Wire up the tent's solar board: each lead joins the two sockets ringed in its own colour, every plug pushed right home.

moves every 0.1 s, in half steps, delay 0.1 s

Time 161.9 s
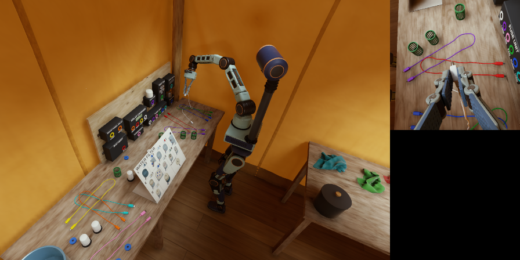C542 R501744641479582447407499536012e575664618

R504382537482548511500
R510384539483548513500
R512384538484548516500
R514384539485548518500
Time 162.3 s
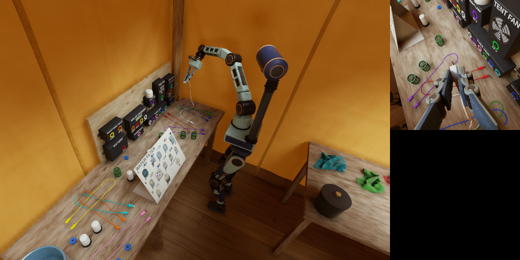C542 R501718650454573450426499567012e586655615

R513382541487548519500
R513384541489548519500
R514382539491546520500e536450445
R514380539491546520500
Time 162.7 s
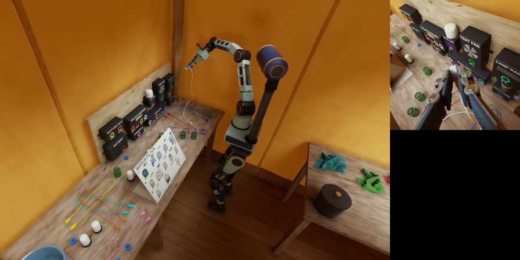C542 R504693658429561465455499589012e597644607

R513384541493544519500
R513384543497544520500
R515382541499542521500
R516382539499540521500
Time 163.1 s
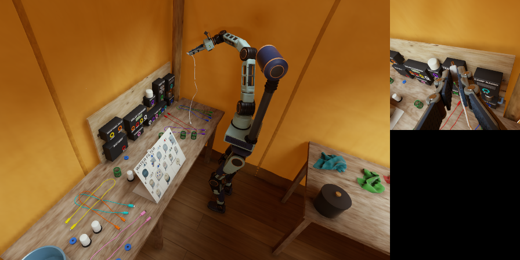C542 R507667667413548489488500599012e603635594

R515382541501538522500
R515382543503536522500
R515382541505534523500
R514388539505528521500
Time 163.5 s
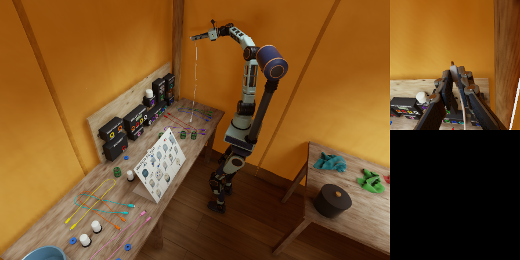C542 R510641676407533515516500599012e605630584

R512400534507524517500
R509420529506518515500
R508442520502512511500
R505468510502506507500
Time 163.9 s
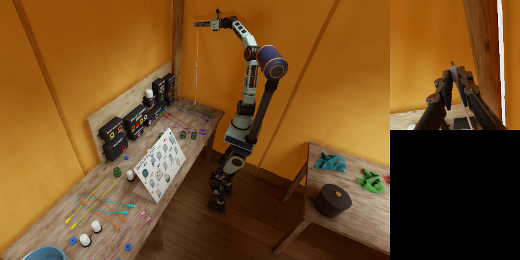C542 R513619683408521533534500594012e605628580

hold
hold
hold
hold
